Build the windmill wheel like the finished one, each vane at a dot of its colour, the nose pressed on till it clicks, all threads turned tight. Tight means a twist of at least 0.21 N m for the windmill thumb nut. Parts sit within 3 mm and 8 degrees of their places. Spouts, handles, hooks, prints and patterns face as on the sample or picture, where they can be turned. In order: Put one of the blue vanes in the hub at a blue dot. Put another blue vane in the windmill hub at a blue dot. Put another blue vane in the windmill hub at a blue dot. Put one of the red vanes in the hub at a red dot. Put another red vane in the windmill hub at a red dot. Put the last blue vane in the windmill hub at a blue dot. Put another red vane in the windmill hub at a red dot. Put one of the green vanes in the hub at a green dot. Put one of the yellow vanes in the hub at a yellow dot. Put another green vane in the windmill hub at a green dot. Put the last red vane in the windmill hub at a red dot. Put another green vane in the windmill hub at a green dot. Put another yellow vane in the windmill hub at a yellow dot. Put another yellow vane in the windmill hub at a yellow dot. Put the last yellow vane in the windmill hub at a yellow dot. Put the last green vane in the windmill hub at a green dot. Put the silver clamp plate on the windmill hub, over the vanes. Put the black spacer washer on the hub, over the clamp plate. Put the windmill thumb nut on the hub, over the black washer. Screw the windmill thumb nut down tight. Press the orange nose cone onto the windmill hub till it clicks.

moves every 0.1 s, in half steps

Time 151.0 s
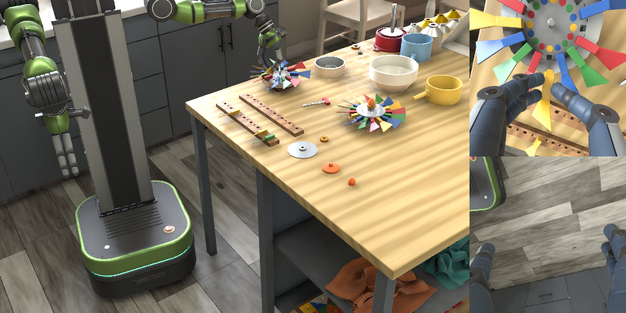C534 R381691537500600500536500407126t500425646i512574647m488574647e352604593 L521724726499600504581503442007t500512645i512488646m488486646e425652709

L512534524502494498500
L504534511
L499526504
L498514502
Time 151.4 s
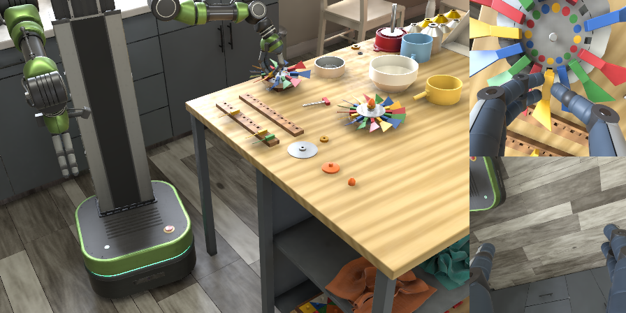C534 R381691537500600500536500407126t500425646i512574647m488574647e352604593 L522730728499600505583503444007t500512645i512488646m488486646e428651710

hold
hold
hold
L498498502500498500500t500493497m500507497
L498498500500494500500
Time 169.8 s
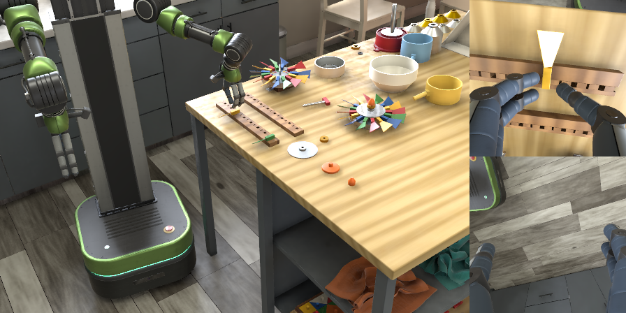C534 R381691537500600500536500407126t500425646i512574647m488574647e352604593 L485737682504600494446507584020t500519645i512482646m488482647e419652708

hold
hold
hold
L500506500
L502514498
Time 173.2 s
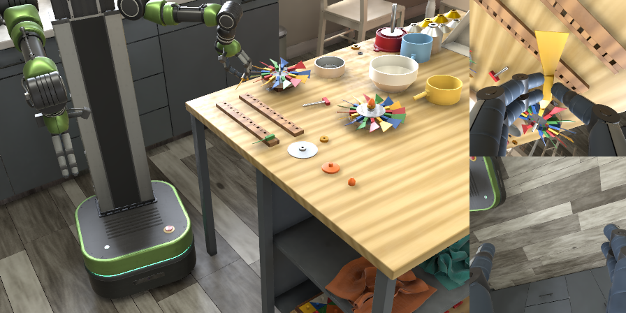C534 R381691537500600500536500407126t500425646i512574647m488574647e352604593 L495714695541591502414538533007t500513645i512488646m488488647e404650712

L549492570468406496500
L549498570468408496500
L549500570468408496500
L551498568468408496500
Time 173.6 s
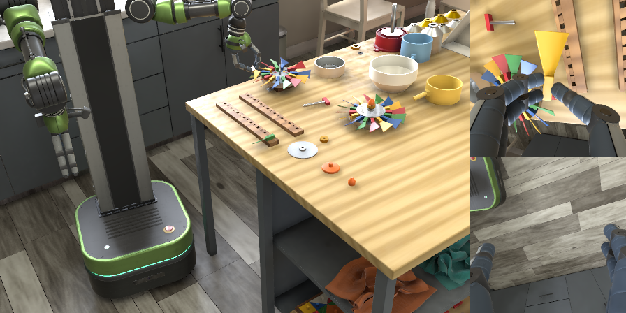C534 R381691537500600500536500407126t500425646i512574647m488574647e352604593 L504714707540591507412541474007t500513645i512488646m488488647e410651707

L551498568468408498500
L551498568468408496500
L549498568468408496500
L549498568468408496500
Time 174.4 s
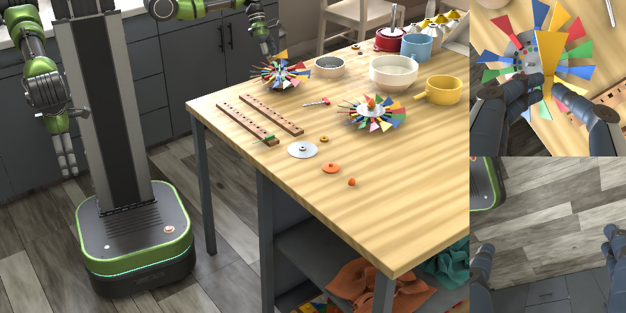C534 R381691537500600500536500407126t500425646i512574647m488574647e352604593 L522714731531594511493514401007t500513645i512488646m488488647e425652709

L549498568466408496500
L549498568468408496500
L549496568468408496500
L547500567468410496500
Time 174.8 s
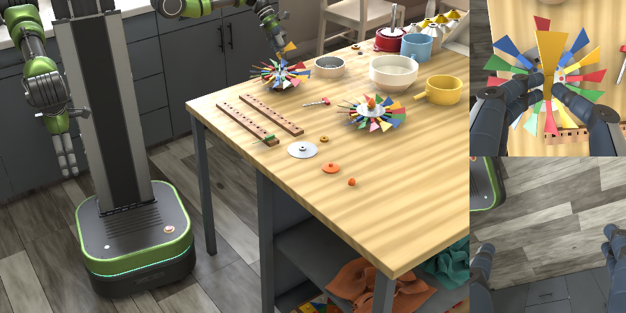C534 R381691537500600500536500407126t500425646i512574647m488574647e352604593 L531714742527596509547495412007t500513645i512488646m488488647e431651713

L544512563468418496500
L537528555474428499500
L528558539482448521500
L520578524488466543500
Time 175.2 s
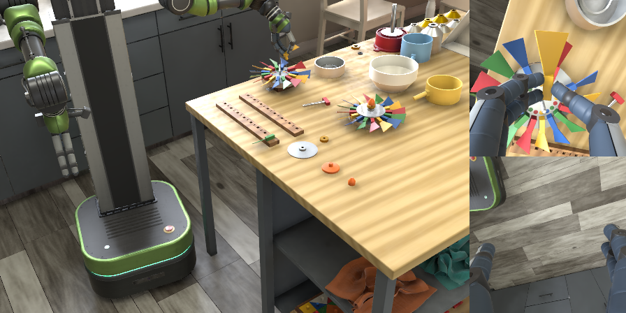C534 R381691537500600500536500407126t500425646i512574647m488574647e352604593 L537721751519598504578487439007t500513645i512488646m488488647e438649717

L514574513493484554500
L507552505495494550500
L502524502496498532500
hold
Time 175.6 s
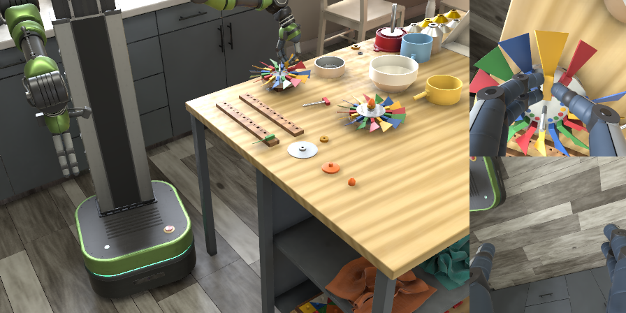C534 R381691537500600500536500407126t500425646i512574647m488574647e352604593 L539730752492600501582507444007t500513645i512488646m488488647e455643725

L494498499499500504500
hold
hold
hold
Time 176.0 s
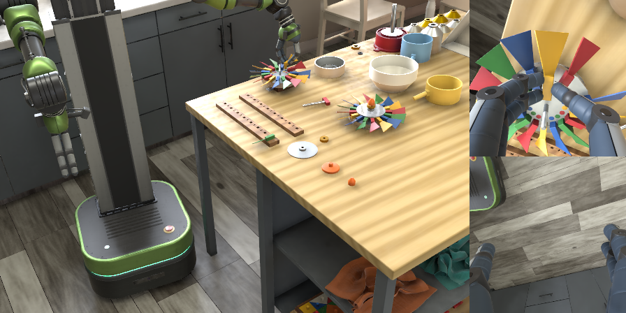C534 R380691537500600500536500407126t500425646i512574647m488574647e352604593 L538730752491600501582507443007t500513645i512488646m488488647e456643725

hold
L500500502
L500500502
Lm500508496
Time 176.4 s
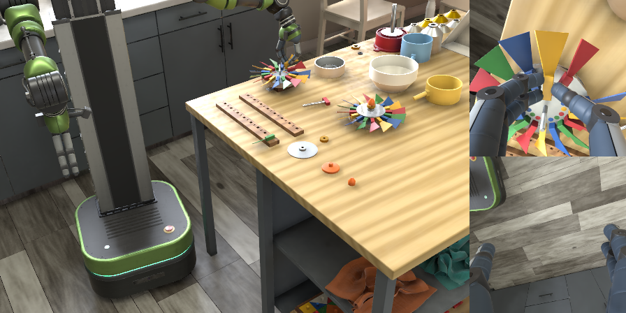C534 R381691537500600500536500407126t500425646i512574647m488574647e352604593 L539730752491600501582507443007t500513645i512488646m488488647e457642726

hold
hold
hold
hold
L500500502
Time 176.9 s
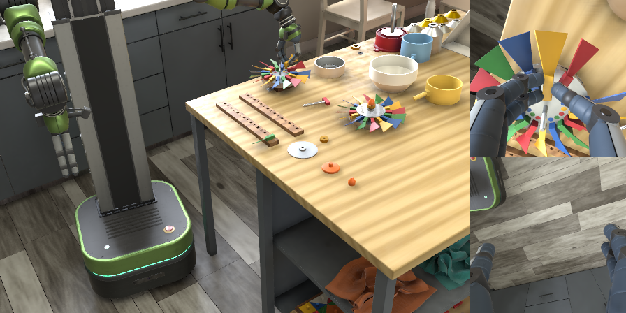C534 R381691537500600500536500407126t500425646i512574647m488574647e352604593 L539730752492600501582507443007t500513645i512488646m488488646e457642726

L499502504500502500500
L499504504
L498504502
L498504502
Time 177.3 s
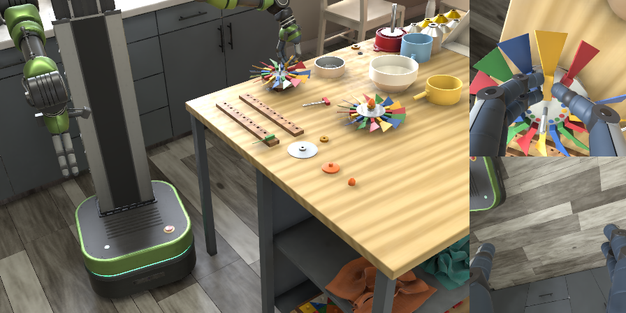C534 R381691537500600500536500407126t500425646i512574647m488574647e352604593 L539731752491600501582507443007t500513645i512488646m488488646e458642726

L498504500
L498506502
L498506502
L498504502
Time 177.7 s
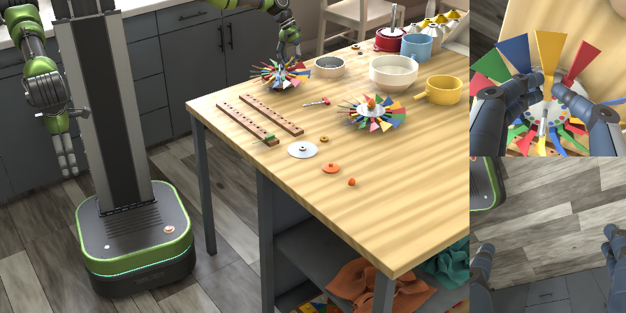C534 R381691537500600500536500407126t500425646i512574647m488574647e352604593 L539732752491600501582507443007t500513645i512488646m488488646e458642726

hold
hold
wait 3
L496498501
hold
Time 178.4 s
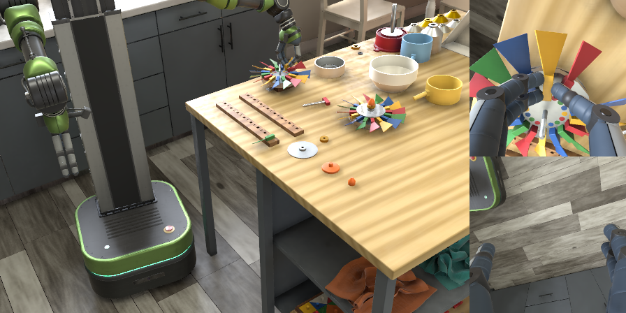C534 R381691537500600500536500407126t500425646i512574647m488574647e352604593 L539733752491600501582507443007t500513645i512488646m488488646e458642726

hold
hold
Lt500494497i500505498m500505498
L498500500t500498499i500502499m500502499
Lt500501500i500499500m500499500
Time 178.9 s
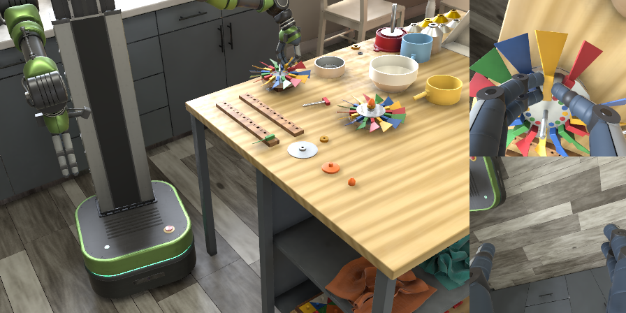C534 R381691537500600500536500407126t500425646i512574647m488574647e352604593 L539733752491600501582507443008t500513645i512488646m488488646e458642726

L498498500t500502500i500498500m500498500
L498496502t500504500i500497500m500497500
L498492502i500497500m500497500
L500486500t500504501
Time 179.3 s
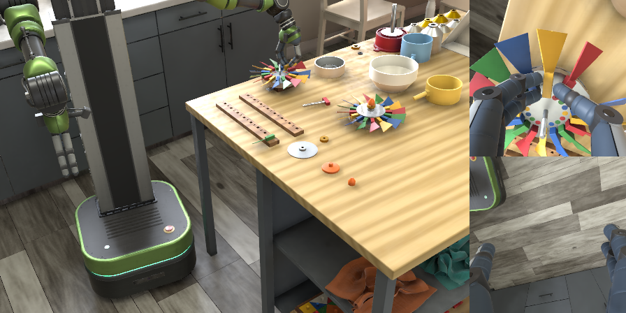C534 R381691537500600500536500407126t500425646i512574647m488574647e352604593 L539732752491600501582507443014t500515644i512484646m488485646e458642726

L502482498498500498500m500499500
L509482495495498491500
L514486492494498487500t500501500i500499500m500499500
L514496492494498489500
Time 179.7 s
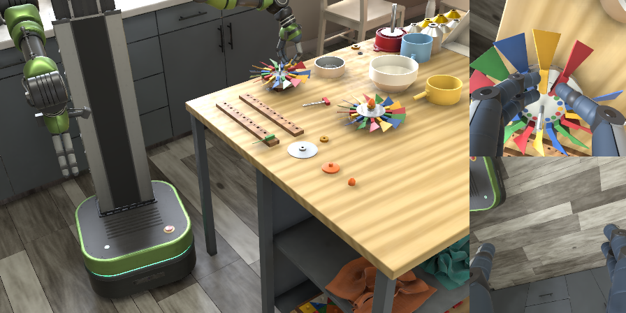C534 R381691537500600500536500407126t500425646i512574647m488574647e352604593 L540730751495600499582503443018t500518645i512483646m488484646e456643726

L512504492494498491500t500501500
L505510495m500499500
L500512498
L500510502
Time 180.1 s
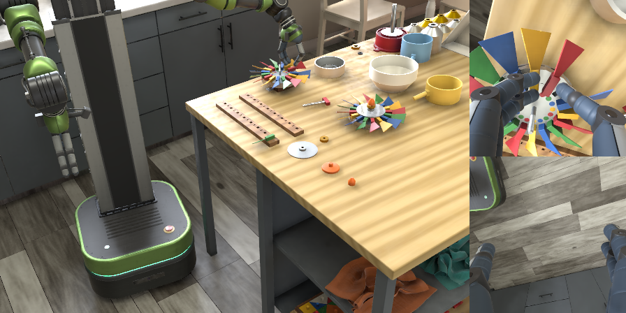C534 R381691537500600500536500407126t500425646i512574647m488574647e352604593 L542731750499600496583498444019t500519645i512482647m488483646e457642726

hold
L498490502
L496474499
L495452493500502500500
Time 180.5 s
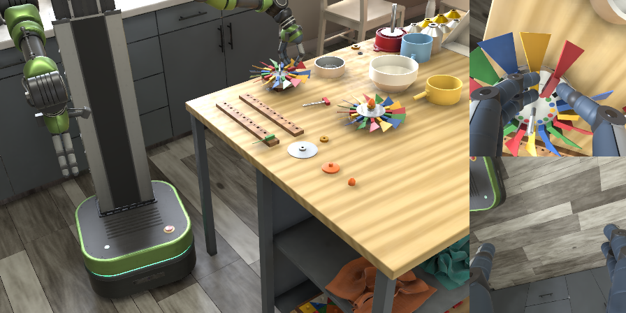C534 R381691537500600500536500407126t500425646i512574647m488574647e352604593 L542731750499600496583498444019t500519645i512482647m488482646e457642726

L493440482
L487452457500506500500
L480472429502508500500
L475490402502510500500
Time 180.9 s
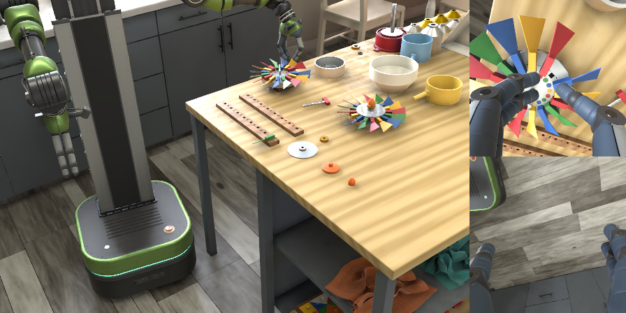C534 R381691537500600500536500407126t500425646i512574647m488574647e352604593 L541723744499600497581499441019t500519645i512482647m488482646e451646721

L472496383502512500500
L467498374502512500500
L466498370500512500500
L466498370500514500500
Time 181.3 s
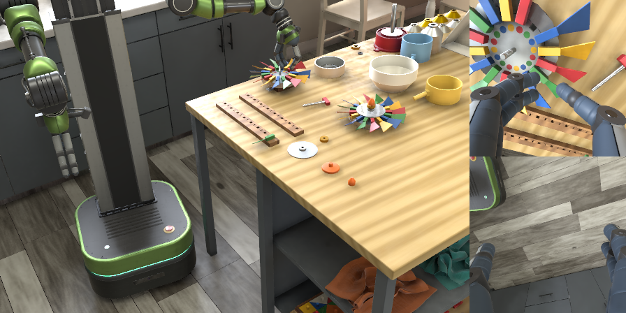C534 R381691537500600500536500407126t500425646i512574647m488574647e352604593 L536722722499600498577500436019t500519645i512482647m488482646e441649713

L468498370500514500500
L468498370502514500500
L466500370502512500500
L466498370500512500500
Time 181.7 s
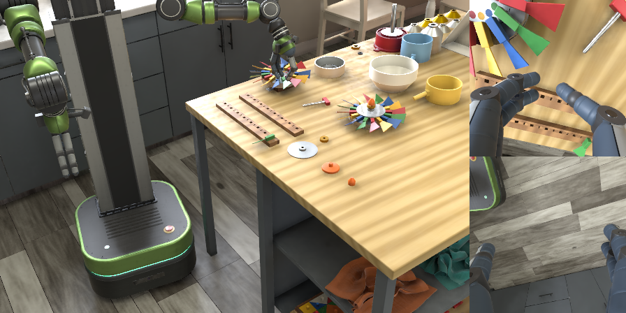C534 R381691537500600500536500407126t500425646i512574647m488574647e352604593 L531722699498600500571501430019t500519645i512482647m488482646e434651708

L466498370500514500500
L466498370500514500500
L466498370500514500500
L468498370500512500500
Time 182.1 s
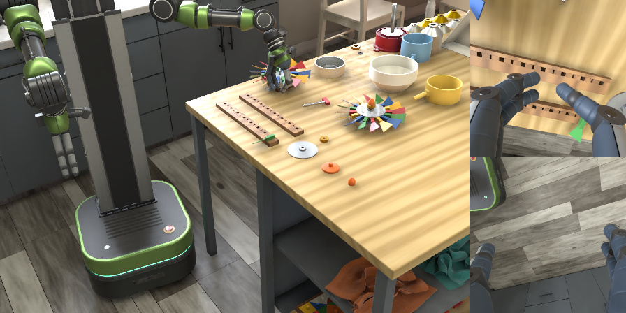C534 R381691537500600500536500407126t500425646i512574647m488574647e352604593 L525722676498600501565502424019t500519645i512482647m488482646e431651705

L468498370500512500500
L469498368500512500500
L468500370500514500500
L467510376500514500500
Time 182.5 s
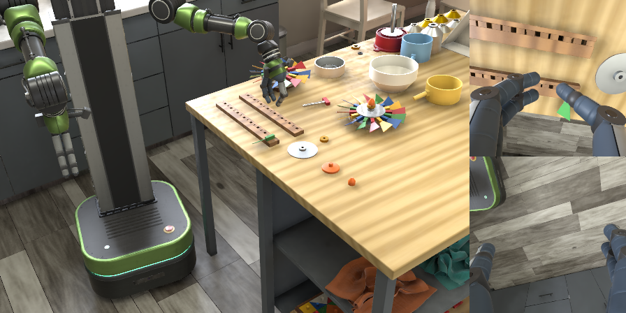C534 R381691537500600500536500407126t500425646i512574647m488574647e352604593 L520723653498600502559503419019t500519645i512482647m488482646e433651701

L471524387500512500500
L477554413500508500500
L484576440500506500500
L489574470
